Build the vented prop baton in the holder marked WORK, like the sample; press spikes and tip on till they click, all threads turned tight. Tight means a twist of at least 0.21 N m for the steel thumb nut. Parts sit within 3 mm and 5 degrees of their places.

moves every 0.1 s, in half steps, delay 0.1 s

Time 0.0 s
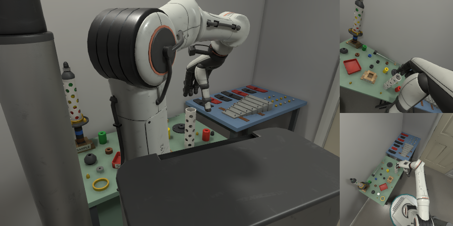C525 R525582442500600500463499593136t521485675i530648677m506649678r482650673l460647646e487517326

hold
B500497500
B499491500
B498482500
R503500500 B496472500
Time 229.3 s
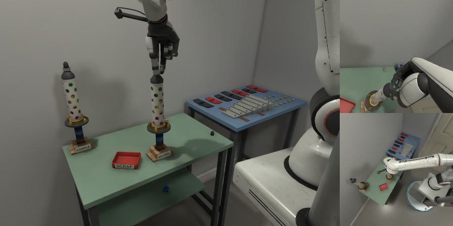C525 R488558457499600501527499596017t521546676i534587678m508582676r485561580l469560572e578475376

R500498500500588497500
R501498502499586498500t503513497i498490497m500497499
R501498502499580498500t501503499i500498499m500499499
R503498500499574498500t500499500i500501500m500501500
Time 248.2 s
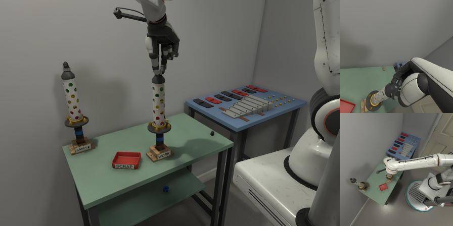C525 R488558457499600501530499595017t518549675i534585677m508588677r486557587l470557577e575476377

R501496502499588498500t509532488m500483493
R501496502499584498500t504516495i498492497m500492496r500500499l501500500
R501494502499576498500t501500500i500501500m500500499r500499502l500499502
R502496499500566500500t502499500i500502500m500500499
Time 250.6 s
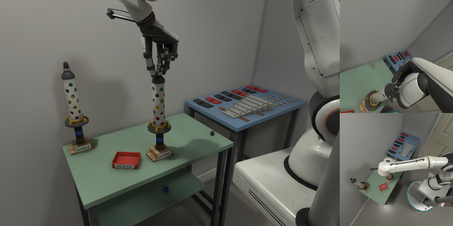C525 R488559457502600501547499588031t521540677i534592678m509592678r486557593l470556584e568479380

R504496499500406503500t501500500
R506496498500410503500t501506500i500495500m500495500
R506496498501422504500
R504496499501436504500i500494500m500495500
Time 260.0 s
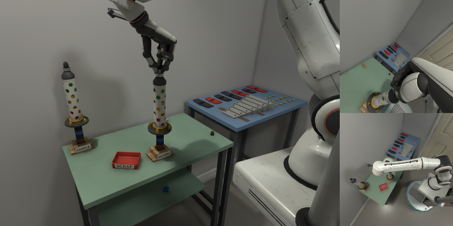C525 R487559458501600501578499563000t521566671i533575677m509577674r486558581l469559573e558485385

Rt504522490i496481493m499489496r499502499
Rt504523489m499489495r500502499
R503498497500500500500t504523489m499489495
Rt504524489i494482493m499488495
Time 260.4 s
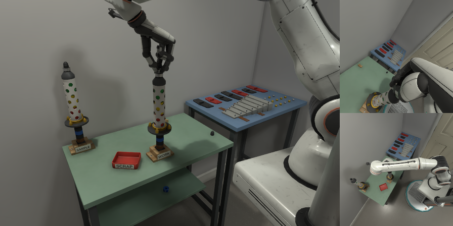C525 R487558458501600501582498557000t522566672i535572677m509576675r486560580l469560572e555488387

Rt503523489i494484493m499489495
Rt503523488i494484493
Rm498489495
Rt503522488m498490495r500501499l500500499
R505486496t501514492i496489495m499494497r500501497l499501497
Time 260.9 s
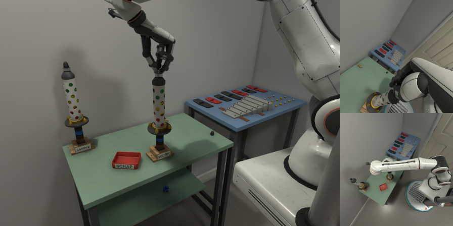C525 R487558458501600502583498556000t521566672i536571678m508576675r486561580l469560572e554488388

R505470496t501508496i497492498m500497499l499501498
R503454495500496500500t501502498i498498499m500501500r500499500l500499500
R503452497500492500500t499487502i500512502m500512503r500496504l502496504
R503458500500474500500t499472503i504526503m501519503r500496515l502495510
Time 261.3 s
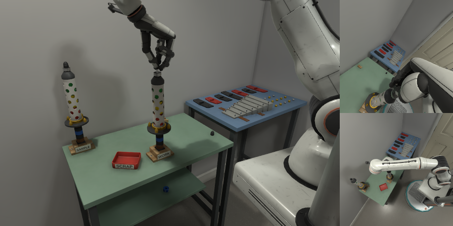C525 R488553458502600501582498557000t520565671i535570678m507576675r486561577l467560570e555487387

R504470499500454500500t499470504i502525502m501519503l502497513
R506486495498440501500i501517500m501513501
R507502496498434501500t500493502i497506499m501505501r500500503l500501504
R507508496501438502500t501499501i498502499m501501500r500500502l500500502
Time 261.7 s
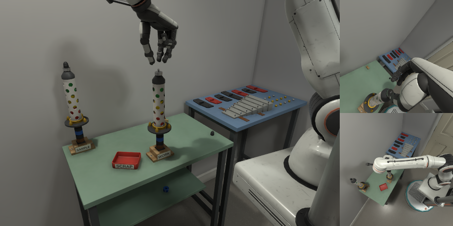C525 R488547458501600501561498579039t519536675i537596680m507596678r486557592l470555583e564481382

R506508495501446502500
R506506495500460503500t501501500i499499499l501500501
R506504498500474503500
R504500499501486502500
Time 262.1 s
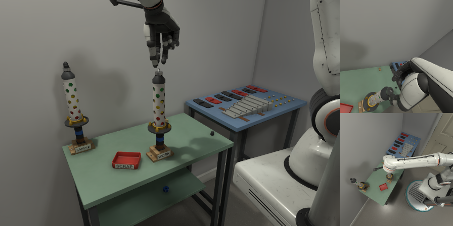C525 R489549457501600501526499596041t520535676i535597679m508598679r486557593l469555585e576475376

Rt501501501m500499500
Ri499499500
hold
hold
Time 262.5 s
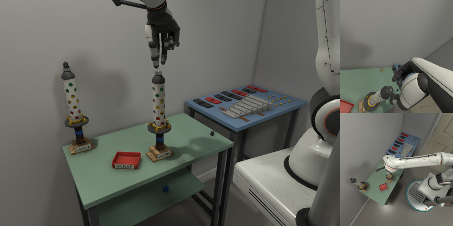C525 R489549457500600501520499598039t520536677i534597678m508597679r486557594l470556585e578475375

hold
Rt501500500
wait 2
R504512499
R504524499
R504532499
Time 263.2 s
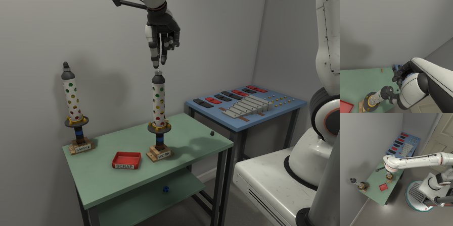C525 R489550457500600502520498598038t521537677i533596678m508597678r486557594l470556585e579475375

R502532499
R502526499
R503518500
R504508499
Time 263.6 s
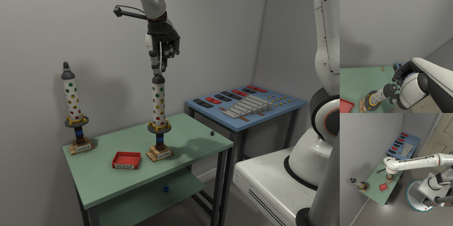C525 R489557457500600501520499598038t521537677i533596678m508597678r486557594l470556585e578475376

hold
hold
hold
R503498500500502500500t500503500i500497500m501496500
R503498500500506500500t500506500i500495500m501494500
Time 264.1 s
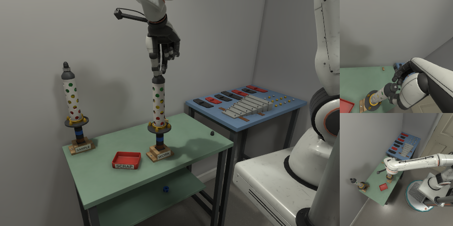C525 R489558457500600501520498598038t521537677i533596678m508597678r486557594l470556585e578475376

R502498499500506500500i500494500m500494500
R502498499500506500500t500505500i500494500m500494499
R503498500500506500500t500505500i500494500m500494500
R503498500500508500500t500505500i500494500m500494500
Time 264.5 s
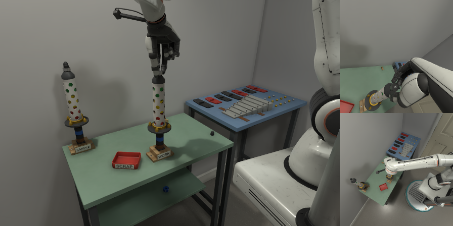C525 R489558457500600501524498597026t522542677i533590678m509590678r486557594l470556585e576475376

R503498497500516500500t499500500i500500499m500498500
R502498499500524500500t501514496i499493498m499494497r500500498l500500498
R502500499500526500500t503528490i498486495m499488494r500500496l500500496
R503500500500528500500t505539484i497480493m499483491r500500496l501500496
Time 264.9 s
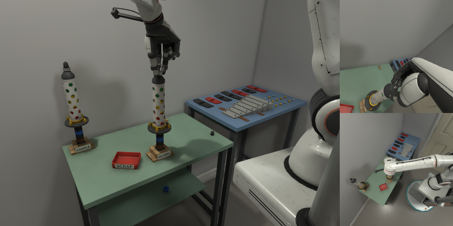C525 R489558457500600501536499593022t521544677i534588678m509586678r486557593l470556585e573477378

R503498500500528500500t506534487i497482494m499485493r500500496l501501496
R503498500500528500500t506528491i497484495m499486494r500500496l501501496
R502498499498528501500t508531489i496483494m499484493r500500496
R502498499498528501500t510535487i496482494m499482492r500501496l500501497
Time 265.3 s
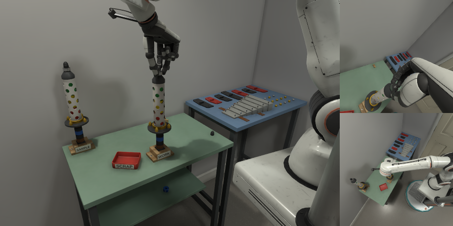C525 R489558457501600502554498584018t517547676i534586678m508586678r486557588l470556579e567479380

R503498500499528498500t512537485i496482493m499481491r499501496l500501497
R504498499499528498500t514537485r499501496l500501497
R503498500500522500500r499501496l500501497
R503498500500514500500i496479493m500485493l500501497
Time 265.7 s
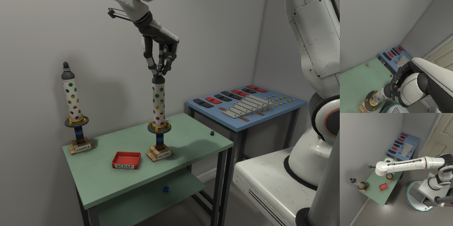C525 R489558457501600501570499572016t516548676i535586678m507584677r486558583l470558575e561483383

R503498500500510500500
R504498499498510501500t514536486i495479492r500502499l500501499
R504498499498510501500
R503498500500512500500t515535486i494478491r500502499
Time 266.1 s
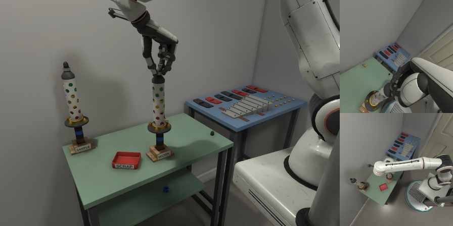C525 R489558457501600501576499566015t516548675i536586678m507583677r486559580l469559573e559484385

R502498499499512498500
R502498499497510500500t517536485
R504498499498510501500
R504498499500512500500
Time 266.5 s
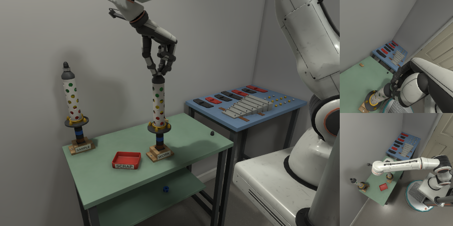C525 R488559457501600501580499560015t516548675i536586678m507584677r486560580l469560573e557486386

R502498499500500500500
R502498499
hold
hold
